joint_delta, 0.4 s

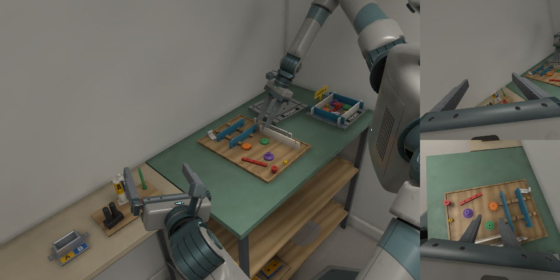R joints -27 116 -18 129 55 -14 -146, 450 -435 132, 38 26 -89, 56 -83 0, 50. L joints 29 36 2 114 -90 62 -44, 651 225 413, 57 -82 -7, -79 -53 -30, 128. Torso joints 826. Base. Camera 375 741 901, 21 -78 -59, -98 -20 -9

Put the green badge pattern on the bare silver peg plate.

R325571515388400727447500 L500500500502500500502500 B500500500
